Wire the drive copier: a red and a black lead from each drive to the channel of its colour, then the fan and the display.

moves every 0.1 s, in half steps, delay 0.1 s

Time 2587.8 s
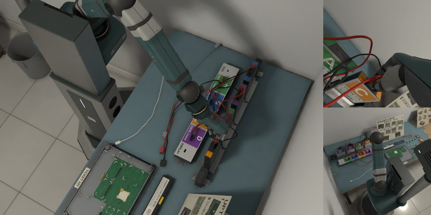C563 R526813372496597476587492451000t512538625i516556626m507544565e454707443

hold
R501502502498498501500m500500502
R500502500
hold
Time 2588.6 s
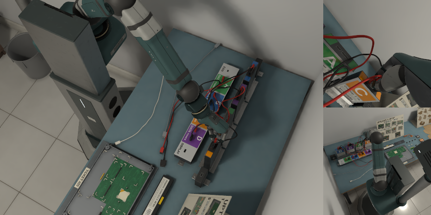C563 R526813372495597475588492453000t513539625i516556626m507544567e454706443

hold
R500496500m500500497
hold
hold
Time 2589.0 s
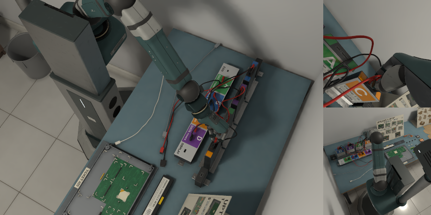C563 R526813372495597475588492453000t513539625i517556626m507544564e454706444

hold
R499498498508510494500
R499498498515522490500
R497500497520526489500
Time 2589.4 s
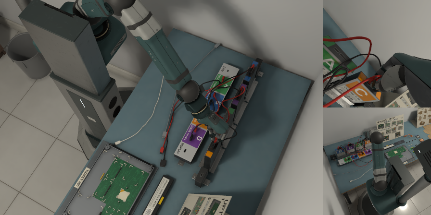C563 R526813372497598480584492446000t513539625i517556626m507544563e453706443

R496500495517524489500
R497500497509514492500
R499500498503506497500
hold
